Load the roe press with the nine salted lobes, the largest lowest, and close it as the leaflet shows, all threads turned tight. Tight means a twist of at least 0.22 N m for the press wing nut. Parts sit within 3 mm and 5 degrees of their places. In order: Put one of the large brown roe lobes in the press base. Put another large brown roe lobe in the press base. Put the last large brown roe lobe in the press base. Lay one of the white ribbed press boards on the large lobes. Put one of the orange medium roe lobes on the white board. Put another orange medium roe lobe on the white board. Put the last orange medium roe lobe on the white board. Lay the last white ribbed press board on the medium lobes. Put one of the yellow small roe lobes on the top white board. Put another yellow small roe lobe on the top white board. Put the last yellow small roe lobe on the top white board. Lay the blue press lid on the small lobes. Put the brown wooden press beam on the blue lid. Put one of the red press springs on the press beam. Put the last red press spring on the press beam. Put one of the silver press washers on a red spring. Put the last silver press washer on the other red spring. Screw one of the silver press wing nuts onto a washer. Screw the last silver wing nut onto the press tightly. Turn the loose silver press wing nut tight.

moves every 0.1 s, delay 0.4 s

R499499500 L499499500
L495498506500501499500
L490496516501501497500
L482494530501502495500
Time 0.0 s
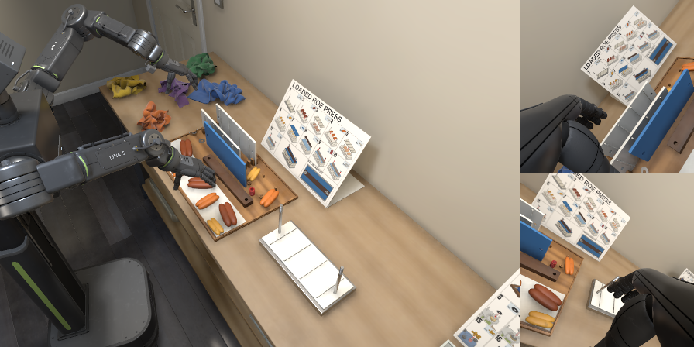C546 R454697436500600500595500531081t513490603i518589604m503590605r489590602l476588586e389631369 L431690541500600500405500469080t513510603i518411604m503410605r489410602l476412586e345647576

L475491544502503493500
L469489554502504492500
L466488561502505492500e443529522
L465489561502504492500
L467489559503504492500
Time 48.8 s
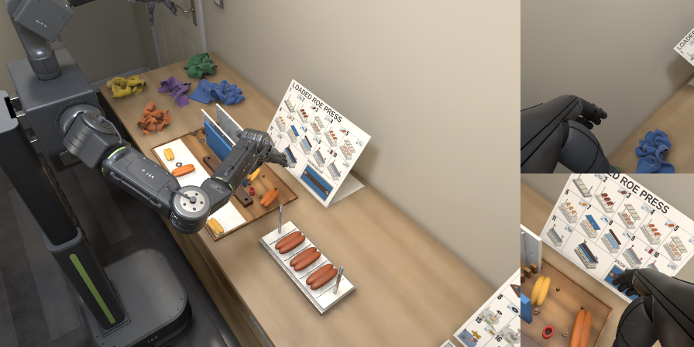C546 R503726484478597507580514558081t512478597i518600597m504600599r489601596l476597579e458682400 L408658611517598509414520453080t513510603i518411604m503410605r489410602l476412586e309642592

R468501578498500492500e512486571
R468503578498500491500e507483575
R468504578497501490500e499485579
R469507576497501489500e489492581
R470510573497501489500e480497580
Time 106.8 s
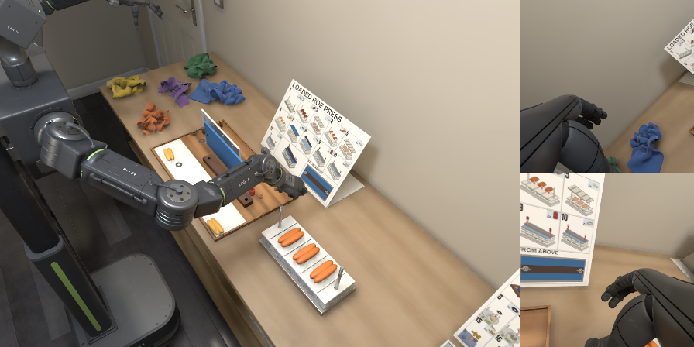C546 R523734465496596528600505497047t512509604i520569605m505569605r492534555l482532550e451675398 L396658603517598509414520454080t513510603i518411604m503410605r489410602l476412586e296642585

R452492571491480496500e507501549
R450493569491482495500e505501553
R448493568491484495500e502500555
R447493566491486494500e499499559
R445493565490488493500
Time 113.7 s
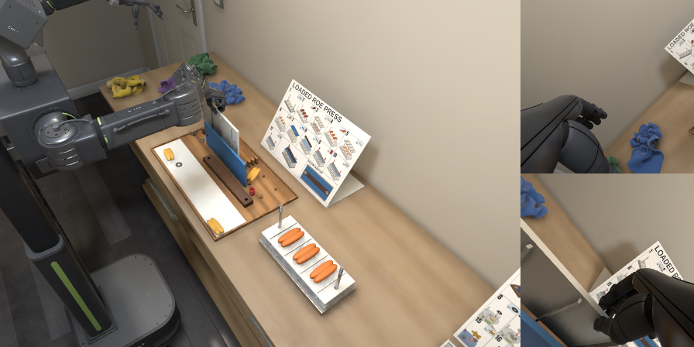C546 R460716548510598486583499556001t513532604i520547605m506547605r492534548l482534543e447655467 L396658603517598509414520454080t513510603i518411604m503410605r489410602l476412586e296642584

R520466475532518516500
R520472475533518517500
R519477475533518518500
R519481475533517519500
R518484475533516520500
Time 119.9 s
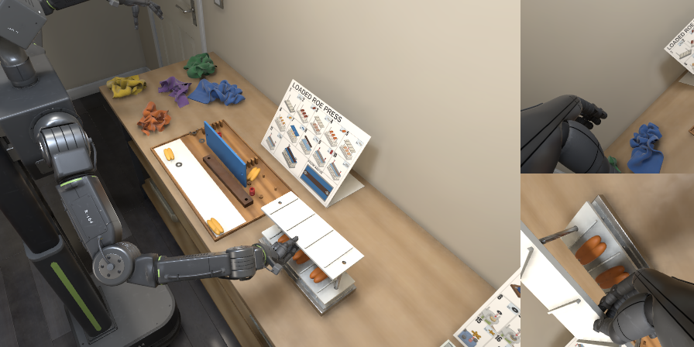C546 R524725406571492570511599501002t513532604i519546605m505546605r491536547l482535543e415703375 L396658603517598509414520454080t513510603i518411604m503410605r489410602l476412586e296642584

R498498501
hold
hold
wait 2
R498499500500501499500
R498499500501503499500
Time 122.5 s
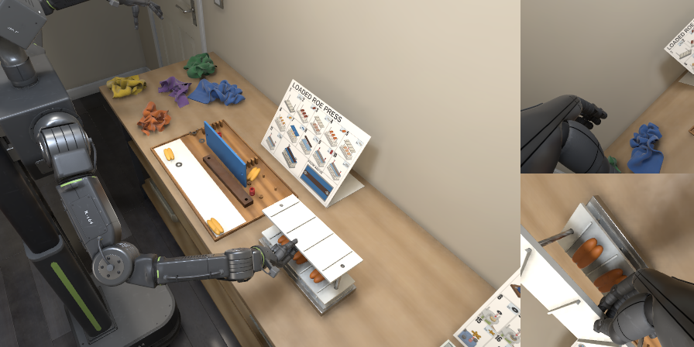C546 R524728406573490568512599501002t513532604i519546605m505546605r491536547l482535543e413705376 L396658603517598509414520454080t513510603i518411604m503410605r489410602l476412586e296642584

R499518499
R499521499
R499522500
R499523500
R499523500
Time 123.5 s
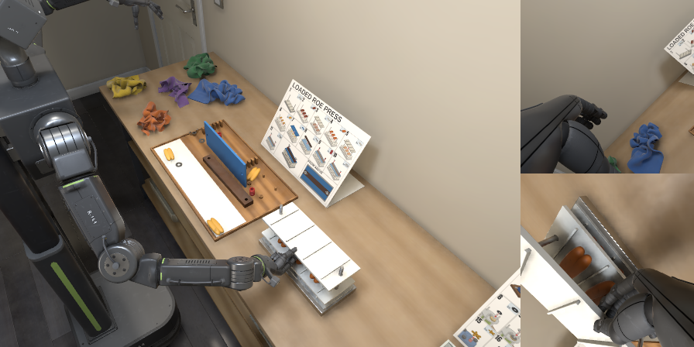C546 R524739406573490568511599503002t512531604i519546605m505546605r491536547l482535543e415709381 L396658603517598509414520454080t513510603i518411604m503410605r489410602l476412586e296642584

hold
R499499500
hold
hold
R499499500500500500500t501521491i498489496m500491496
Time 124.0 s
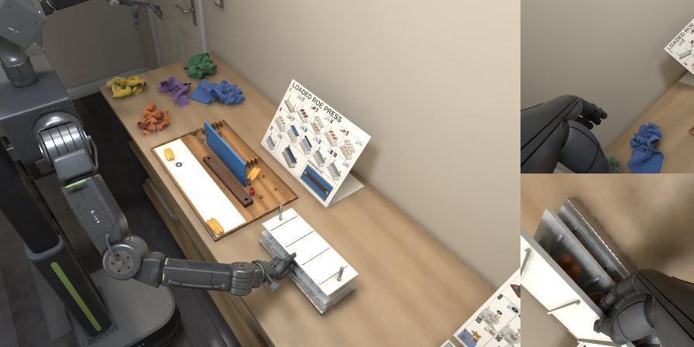C546 R524745406573490567511599503002t512531604i519546605m505546605r491536547l482535543e416711384 L396658603517598509414520454080t513510603i518411604m503410605r489410602l476412586e296642584

Rt499500500i500499500m500499500
Rt500499500i500501500m500501500
Rt500500499i500502500m500502500
Rt500500499i500502500m500502500
Rt500499500i500502500m499503500
Rt500497500i500504500m499504500r500499503l500498502
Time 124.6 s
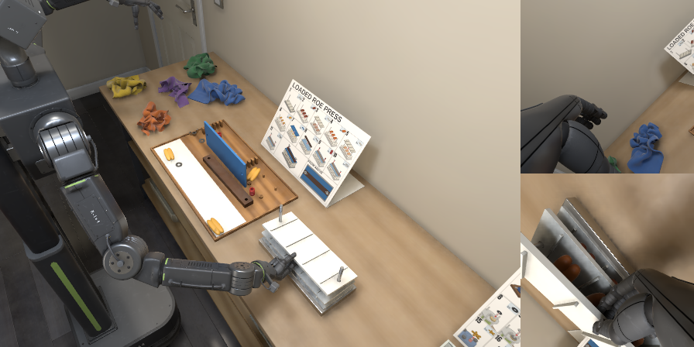C546 R524745406573491567510599503005t512529605i519547606m505546605r491536547l482535543e416711384 L396658603517598509414520454080t513510603i518411604m503410605r489410602l476412586e296642584

Ri500504499m500504500l500499503
Rt500499500i500503499r500499506l501499504
Rr500499504
R498499499r500500503l500500501
R496501498i500499500r500500502l500500501
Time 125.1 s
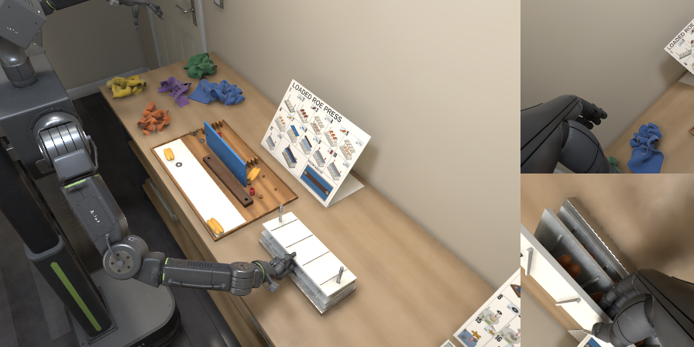C546 R524745406573490567511599503013t512527604i520552606m505552605r491535548l481534544e416711384 L396658603517598509414520454080t513510603i518411604m503410605r489410602l476412586e296642584

R494502497l500500501
R493503496i500498500
R491502494r500500501l500500501
R489501492i500498500m500499500
R485499490i500497500e487499489
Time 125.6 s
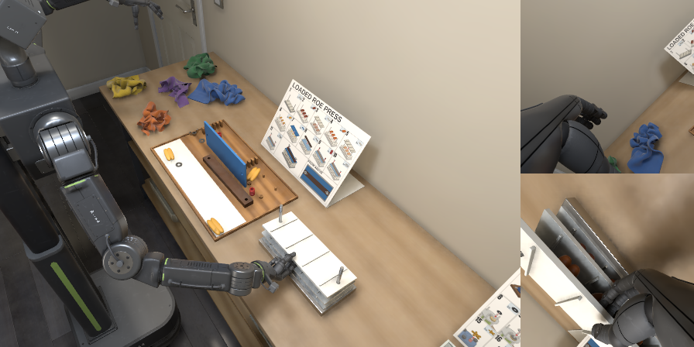C546 R524746406573490567511599503016t512526605i520555605m505554605r491534554l482534548e415711384 L396658603517598509414520454080t513510603i518411604m503410605r489410602l476412586e296642584

R483497488r500499501
R485497489m500499500
R490498493
hold
Ri500501500
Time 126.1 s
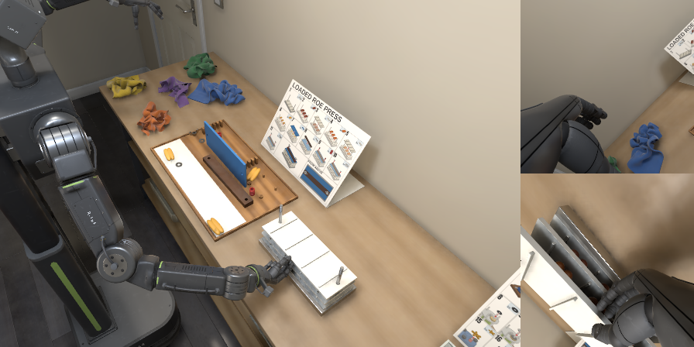C546 R520747403573490567510599503014t512526605i520553606m505553605r491534555l482534549e412711383 L396658603517598509414520454080t513510603i518411604m503410605r489410602l476412586e296642584

hold
hold
hold
hold
R499495494495497498500t500495500i500505500m500505500
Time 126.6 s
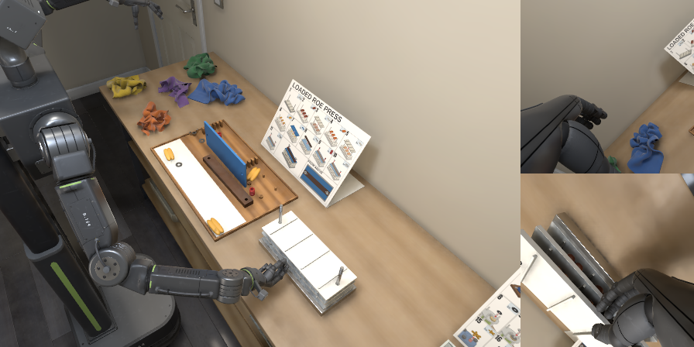C546 R517746401573490567511599503013t512526605i520552605m505552605r492533556l482534549e409711380 L396658603517598509414520454080t513510603i518411604m503410605r489410602l476412586e296642584

R499490488490492497500t500489500i500511500m500511500
R499487487482486495500t500484500i500515500m500516500
R499487491475481495500i500512500
R498488498470478494500
R496488504468477495500
R494490509468475496500
R493491512469474496500
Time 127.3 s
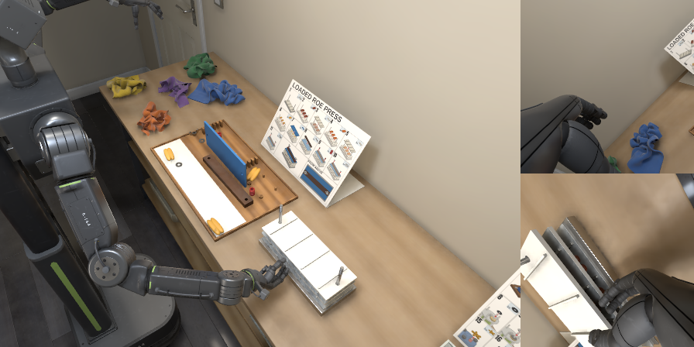C546 R517744399568494573513599495034t512516605i520563605m505563605r492533556l482534549e410708378 L396658603517598509414520454080t513510603i518411604m503410605r489410602l476412586e296642584

R493492514470473497500
R492493515470472497500
R491493517471471498500
R489494519472470498500
R488494520473469499500
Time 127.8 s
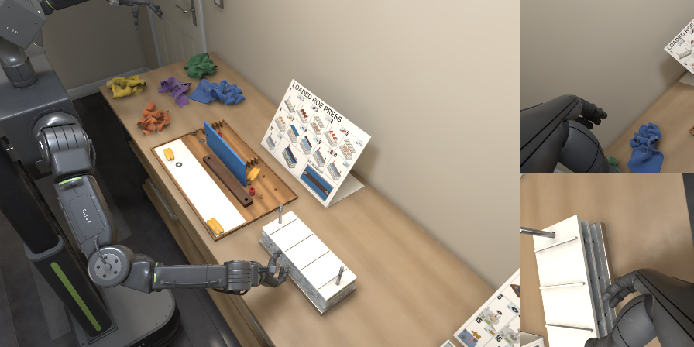C546 R515741401543525587527588461047t512509605i520569605m505569605r492533556l482534549e414699371 L396658603517598509414520454080t513510603i518411604m503410605r489410602l476412586e296642584

R487495521474469499500e519475499
R485496522475468499500
R484496523476467499500
R482497524478465500500
R481498525479465500500
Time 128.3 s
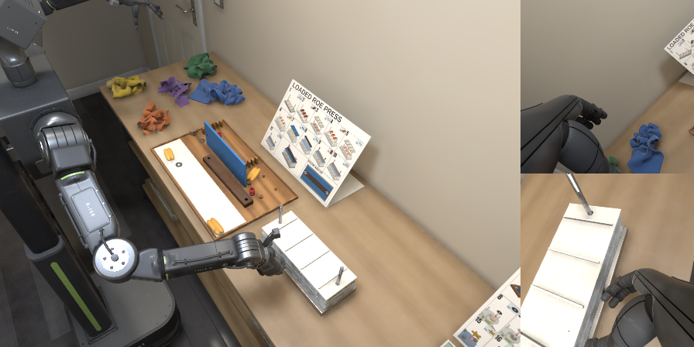C546 R511740407510558581549567445047t512509605i520569605m505569605r492533556l482534549e420689369 L396658603517598509414520454080t513510603i518411604m503410605r489410602l476412586e296642584

R479499527481464500500
R477500528482463499500
R474500530484462498500e511494507
R471501531486462497500e509494505
R468502532488462496500e506495503
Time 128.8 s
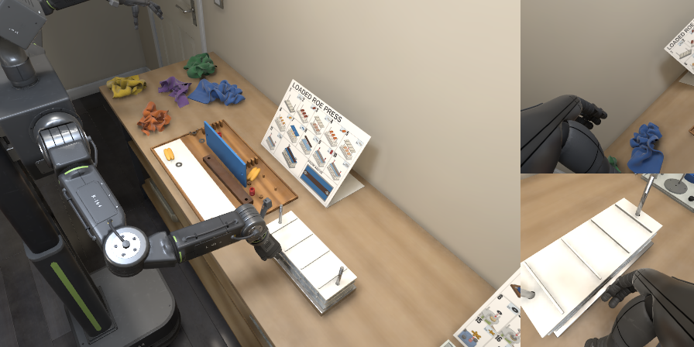C546 R504740416479581554574550454047t512509605i520569605m505569605r492533556l482534549e427682370 L396658603517598509414520454080t513510603i518411604m503410605r489410602l476412586e296642584

R464504534491461494500
R459506536494461492500
R455508537497461489500
R449513538501463485500e490500491
R444517538504465482500e486502489
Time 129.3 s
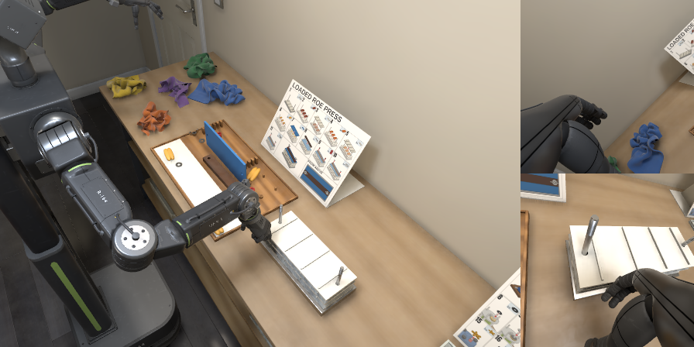C546 R493741427463591519591540487047t512509605i520569605m505569605r492533556l482534549e431680372 L396658603517598509414520454080t513510603i518411604m503410605r489410602l476412586e296642584

R440526537507468479500
R441533535508472478500
R453537527507479481500
R468535517505486487500
R483526508502493493500
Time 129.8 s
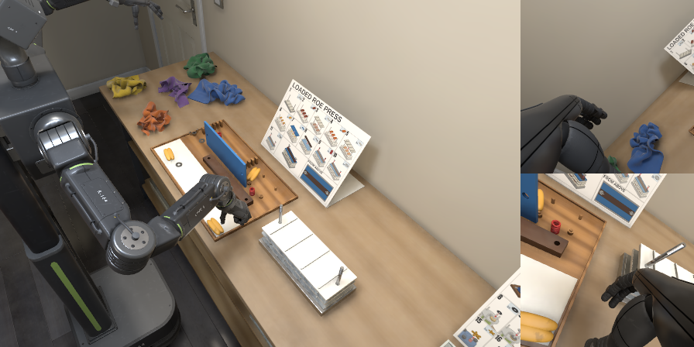C546 R476745441476597496591524534048t512509605i520569605m505569605r492533556l482534549e428680370 L396658603517598509414520454080t513510603i518411604m503410605r489410602l476412586e296642584

hold
hold
hold
hold
hold
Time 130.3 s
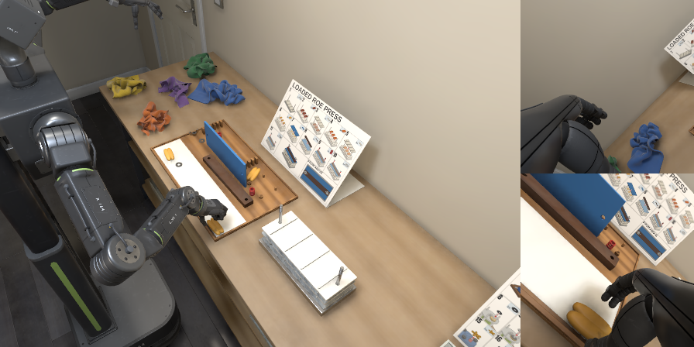C546 R460758451499600500580501559048t512509605i520569605m505569605r492533556l482534549e420690369 L396658603517598509414520454080t513510603i518411604m503410605r489410602l476412586e296642584

hold
hold
R500500499
hold
R500500499
R500500499
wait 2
R499505499500499500500
R499511499
R499515499
R499514500
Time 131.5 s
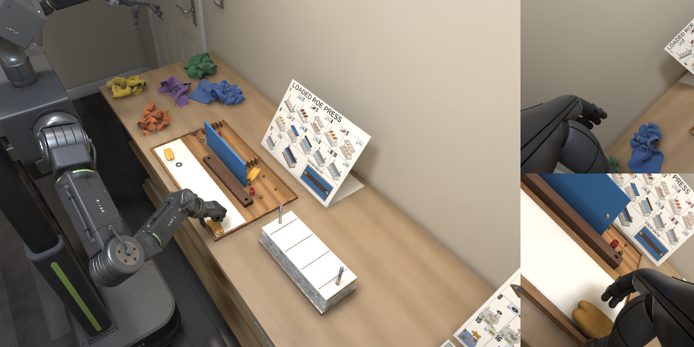C546 R460760451500600500580500560048t512509605i520569605m505569605r492533556l482534549e419691369 L396658603517598509414520454080t513510603i518411604m503410605r489410602l476412586e296642584

R499510500
hold
hold
hold
hold
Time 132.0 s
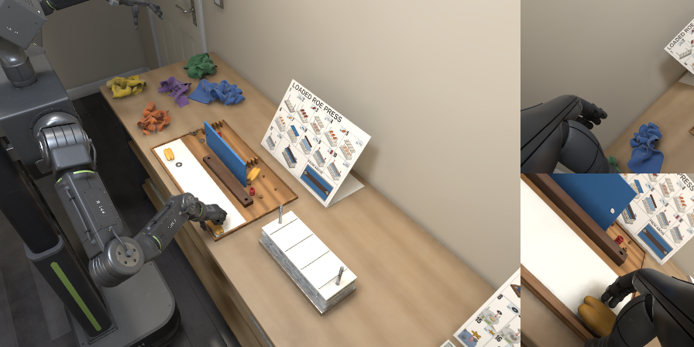C546 R460764451500600500580500561048t512509605i520569605m505569605r492533556l482534549e418693370 L396658603517598509414520454080t513510603i518411604m503410605r489410602l476412586e296642584

Rt500506500i500494500m500494500l501499501
Rt500512500i500489500m500489500
Rt500509500i500491500m500491500
Rt501504499i500500499m500500499r500501499
R500500499t501505499i500502500m500501499r500500497l500500498
hold
Rt501508499i499496500m500496500r500500497l501500498
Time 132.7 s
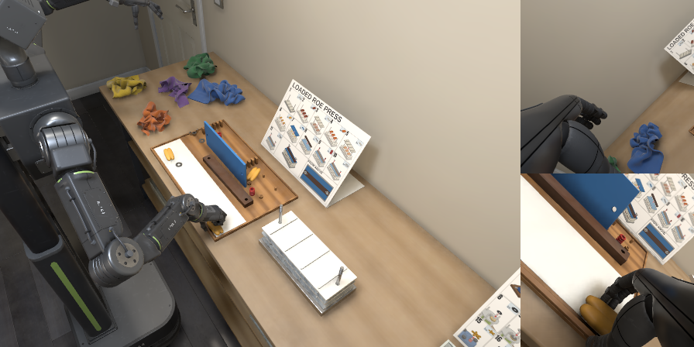C546 R460765451500600500580500561038t512514605i520564605m505564606r492533556l482533550e418694370 L396658603517598509414520454080t513510603i518411604m503410605r489410602l476412586e296642584

Rl501500498
Rm500496499r500500498
R500498499t500507499i500497499m500496499r500500498l500500498
R500491499r500500498
R500479500t500508499r500501498l500501498
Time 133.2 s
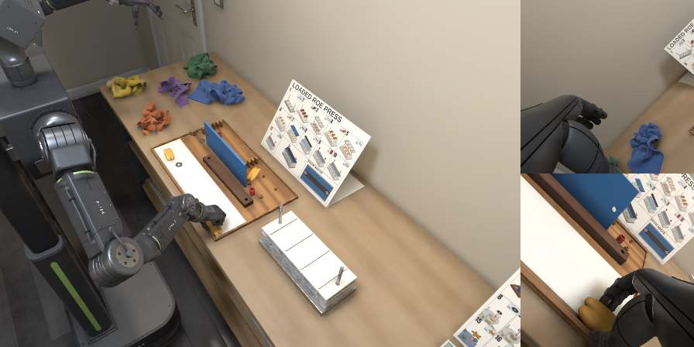C546 R460765451500600500580500561031t513518604i520562605m505562605r492533553l482533548e418694370 L396658603518598509414520454080t513510603i518411604m503410605r489410602l476412586e296642584

R499469500i500497500
R499464499
R498469499
R498480499r500501499l500501499
hold
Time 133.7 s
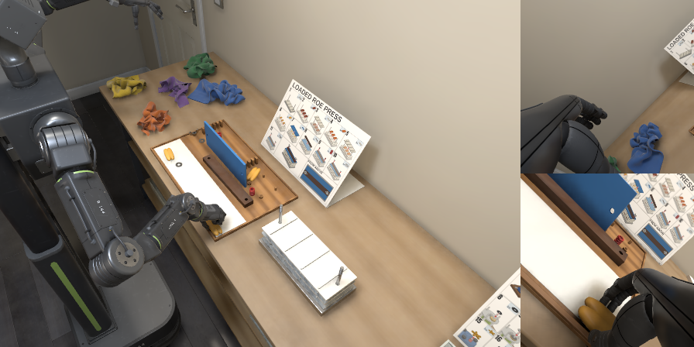C546 R460763451500600500580500561029t513519604i520561605m505561605r492534550l482533545e418693369 L396658603517598509414520454080t513510603i518411604m503410605r489410602l476412586e296642584

hold
hold
hold
B503497500
B513489500
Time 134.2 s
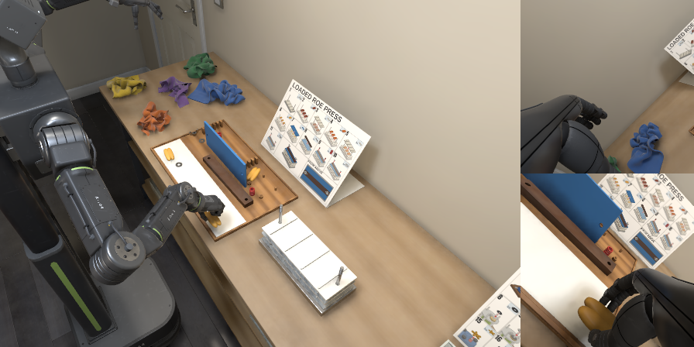C546 R460752451500600500580500561029t513519604i520561605m505561605r492535549l482535544e421685367 L396658603517598509414520454080t513510603i518411604m503410605r489410602l476412586e296642584

B525479500
B533472500
B534471500
R504501499 B527477500
B514488500
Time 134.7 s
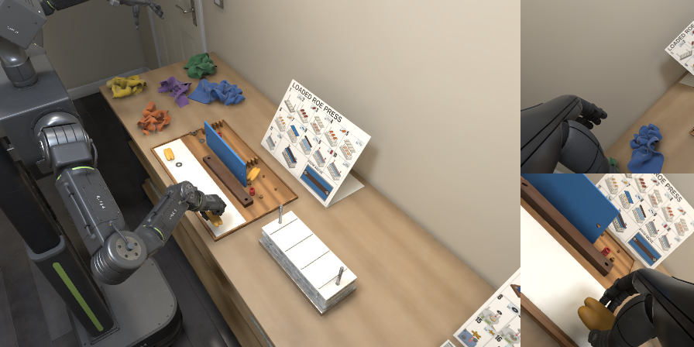C546 R462751451501600500580500561029t513519604i520561605m505561605r492535548l482535543e424685367 L398657603518598509414520454080t513510603i518411604m503410605r489410602l476412586e299642584

hold
R489494501
R494497501500500499500
hold
hold
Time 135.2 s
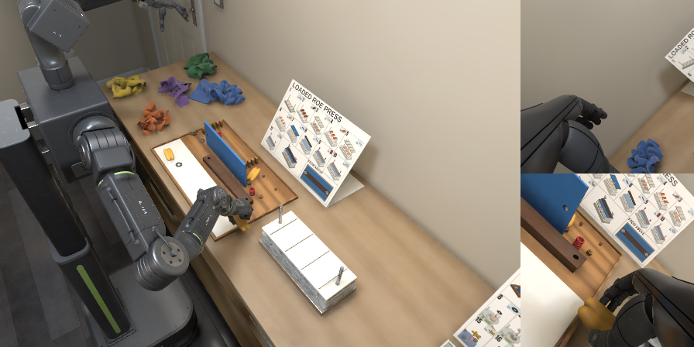C546 R483753448499600500580501561029t513519604i520561605m505561605r492535548l482535543e442685365 L420658600516598509413519454080t513510603i518411604m503410605r489410602l476412586e317642582

hold
hold
hold
hold
hold
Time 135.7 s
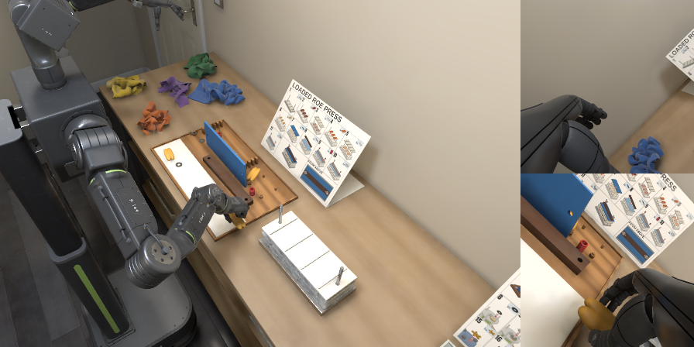C546 R480752449500600500580500561029t513519604i520561605m505561605r492535548l482535543e442685365 L417658601517598509414519454080t513510603i518411604m503410605r489410602l476412586e316642582

hold
hold
hold
R501485501500502500500
R504470502500504501500
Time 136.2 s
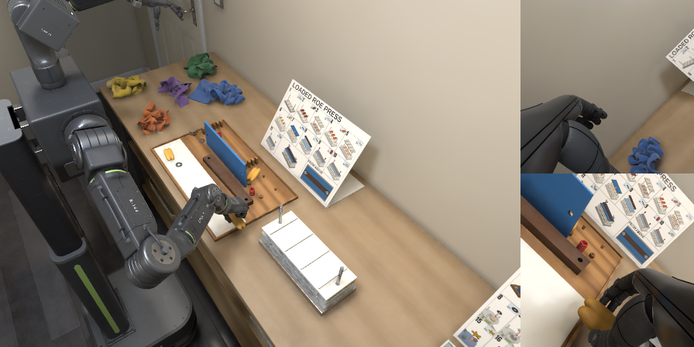C546 R480752449500600500580500561029t513519604i520561605m505561605r492535548l482535543e442685365 L416658601518598509414520454080t513510603i518411604m503410605r489410602l476412586e316642582

R513452501500507502500
R522441497499509504500
R535438488498512507500
R545441479497515510500
R553451469496520510500
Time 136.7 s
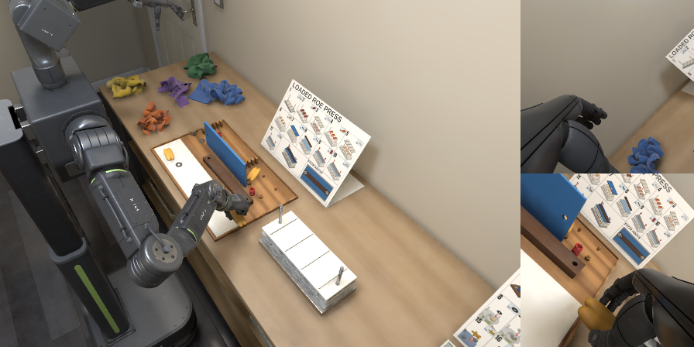C546 R481747449500600500581500559029t513519604i520561605m505561605r492535548l482535543e443684365 L416658601518598509414520454080t513510603i518411604m503410605r489410602l476412586e316642582

R558461462496524510500
R560473457494529508500e510504509
R560483454494533506500e513510514
R558492453493536502500e514510515
R554499454493538499500e516507517
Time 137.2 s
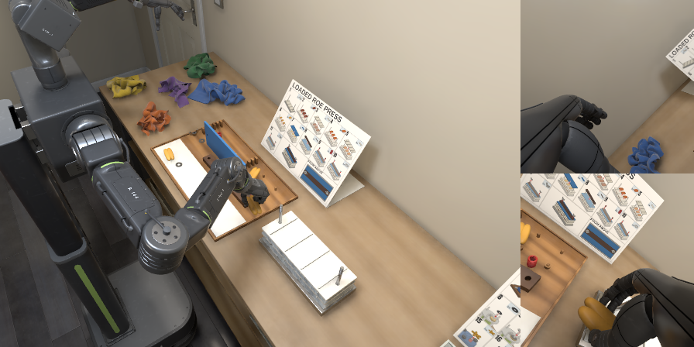C546 R497725443489599498590511541029t513519604i520561605m505561605r492535548l482535543e449669365 L416658601517598509414520454080t513510603i518411604m503410605r489410602l476412586e316642582

R550505455493538497500e516505517
R547509457493538494500e517506519
R544513458494538492500e517504519
R542517460494538491500e517505521
R540522460496538489500e516509522
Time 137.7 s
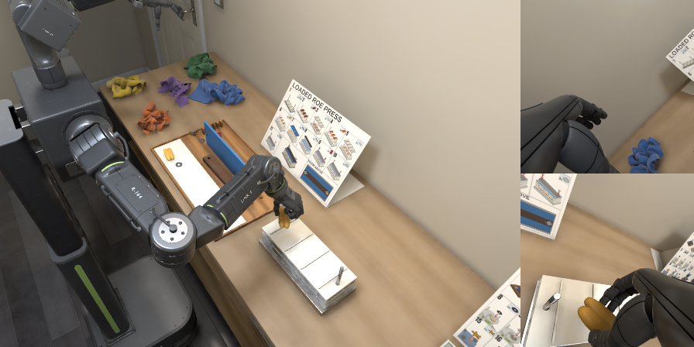C546 R520720425481598498598519496029t513519604i520561605m505561605r492535548l482535543e454671369 L416658601517598509414520454080t513510603i518411604m503410605r489410602l476412586e316642582

R538528462496537489500e515516526
R534536465497535489500e515522530
R528541471498532490500
R518541480498524492500
R509536489498515495500
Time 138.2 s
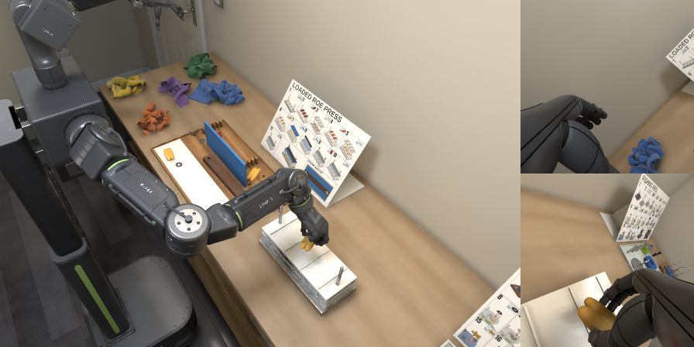C546 R538726409489599500584509446029t513519604i520561605m505561605r492535548l482535543e460672376 L416658601517598509414520454080t513510603i518411604m503410605r489410602l476412586e316642582

R502525495498508497500
hold
hold
hold
R499500500
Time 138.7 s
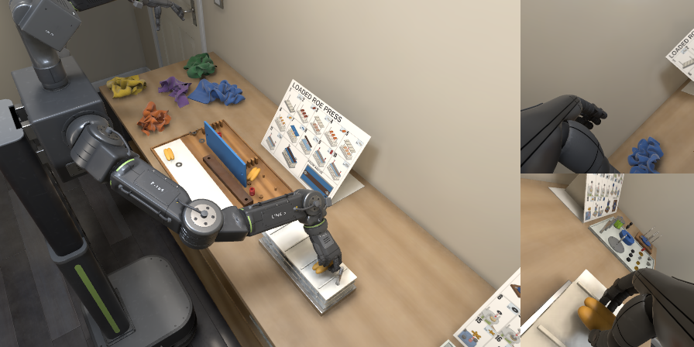C546 R547741400498600500560501420029t513519604i520561605m505561605r492535548l482535543e465680387 L417658601517598509414520454080t513510603i518411604m503410605r489410602l476412586e316642582

hold
R500502501500499499500
R501505503500497499500
R501507504
hold
R500502502500499500500
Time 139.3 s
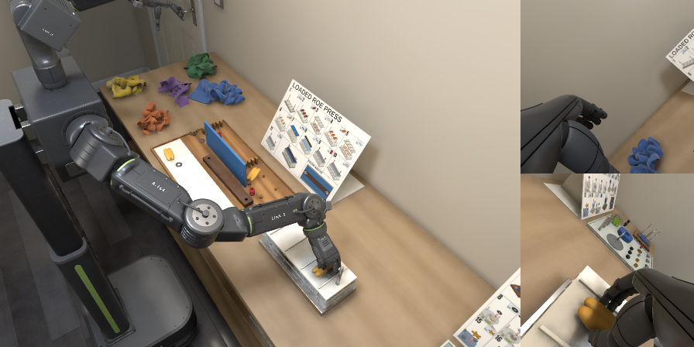C546 R547743399500600499558500419029t513519604i520561605m505561605r492535548l482535543e465682389 L416658601517598509414520454080t513510603i518411604m503410605r489410602l476412586e316642582

hold
hold
hold
R499499499t501504500i500499500m500498500
Rt501500500i500499500m500499500
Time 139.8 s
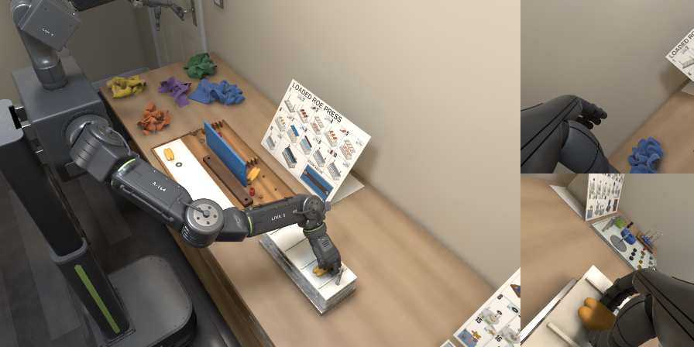C546 R548745401500600499560499420029t513519604i520561605m505561605r492535548l482535543e465683390 L416658601517598509414520454080t513510603i518411604m503410605r489410602l476412586e316642582

R499498499t500499500i500501500m500501500
Rt500498500i500502500m500502500
R499497499t500498500i500503500m500503500
R499495500t500497500i500503500m500503500
R499486501500498500500t500492500i500507500m500507500r500500502l500499501
R498476504500495499500m500505500r500500503l500500503
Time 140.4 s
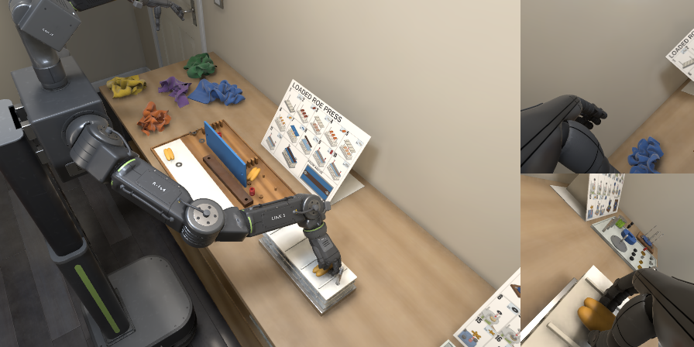C546 R548745401500600499560500420031t513518605i520562606m505562605r492535548l482535543e465683390 L416658601517598509414520454080t513510603i518411604m503410605r489410602l476412586e316642582

R496469515498485499500r500499503l500499503
R494469529495475498500i500501500r500500502
R491474544493467497500r500500502l501498503
R488479555492463497500
R485485560492461498500r500500502
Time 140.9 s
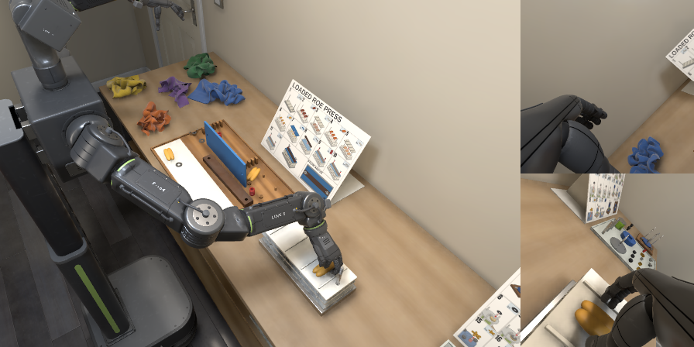C546 R548742401500600499562499421045t513511605i520569606m505569605r492535550l482534545e465682388 L416658601517598509414520454080t513510603i518411604m503410605r489410602l476412586e316642582

R484489561493460498500l500500501
R483492559493460499500r500500502e501497500
R482494557494460499500l500500501e502497501
R481496555494460499500r500499501
R481497553495460499500
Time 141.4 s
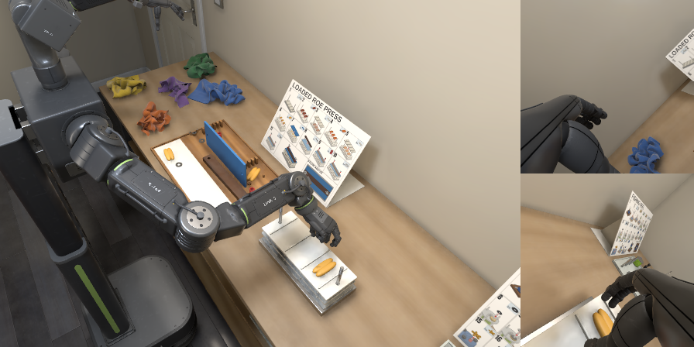C546 R545731417506599491588491453048t513509605i520570606m505569605r492535553l483532549e463678383 L416658601517598509414520454080t513510603i518411604m503410605r489410602l476412586e316642582

R480498550495460500500
R480499548495460500500
R480500546495460500500
R480501545496460500500
R479501544497460500500
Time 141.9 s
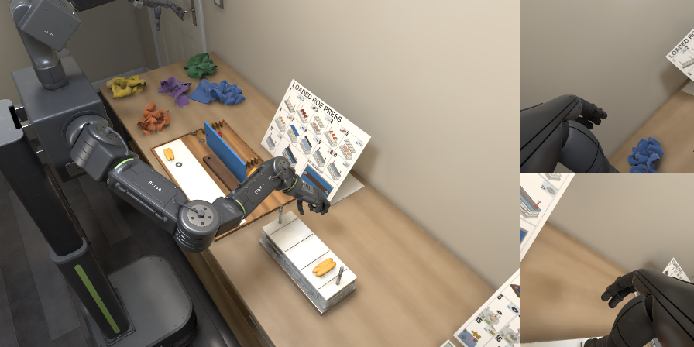C546 R539729439513598487599487507048t513509605i520570606m505569605r492534555l482532550e464678383 L416658601517598509414520454080t513510603i518411604m503410605r489410602l476412586e316642582

R478502543497460501500
R478502541497460501500
R478503540498460501500
R478504539498460500500e509499516
R477505538499460500500
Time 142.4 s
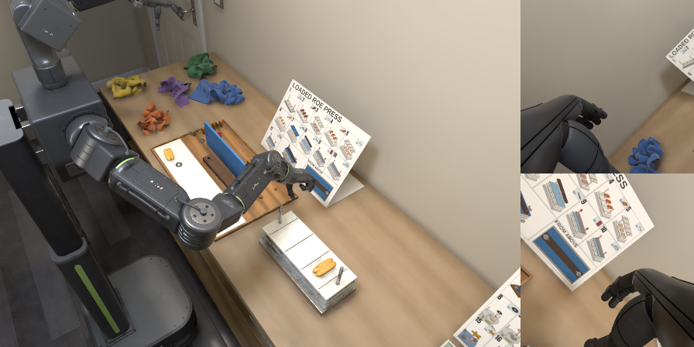C546 R531729458520597489581490558048t513509605i520570606m505569605r492534555l482532550e465678385 L416658601517598509414520454080t513510603i518411604m503410605r489410602l476412586e316642582

R476505538499460500500
R476506537499460500500
R475507538499460500500
R474509537499460499500
R472510536500460499500
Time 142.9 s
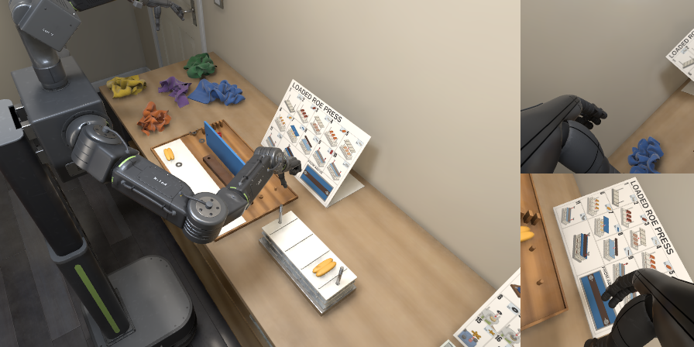C546 R523731474524597496539494592048t513509605i520570606m505569605r492534555l482532550e468678390 L416658601517598509414520454080t513510603i518411604m503410605r489410602l476412586e316642582

R471512535500459499500
R470515534501459498500
R469518534501460498500
R468523532501460497500
R467529531501460497500
